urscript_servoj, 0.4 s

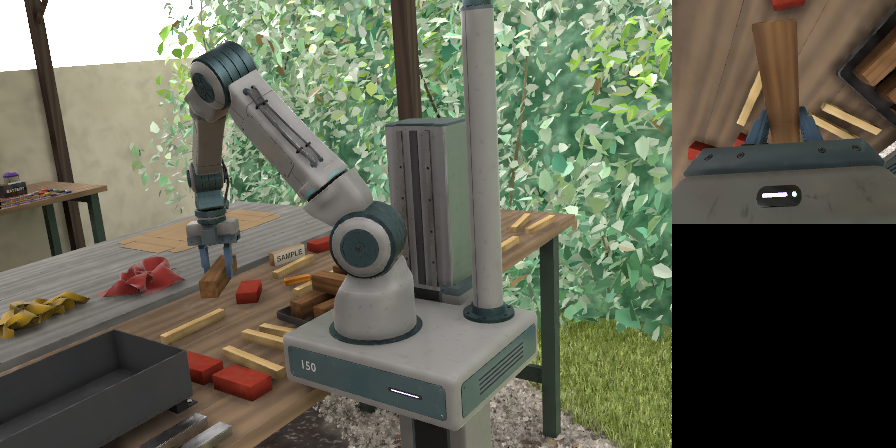R joints 69 35 -38 107 30 47 23, -1 -484 133, 1 0 -100, -58 82 0, 40. Torso joints 549. Base. Camera 952 686 585, -74 -63 -24, -63 77 -9
servoj([1.1997, 0.6191, -0.6565, 1.8727, 0.5152, 0.8265, 0.3988])
rq_move(163)
set_torso([0.549])
set_base([0.000, 0.000, 0.0000])

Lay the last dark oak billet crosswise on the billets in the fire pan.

servoj([1.3047, 0.4676, -0.6202, 2.0704, 0.4192, 0.7284, 0.0151])
rq_move(187)
set_base([0.000, 0.000, -0.0001])
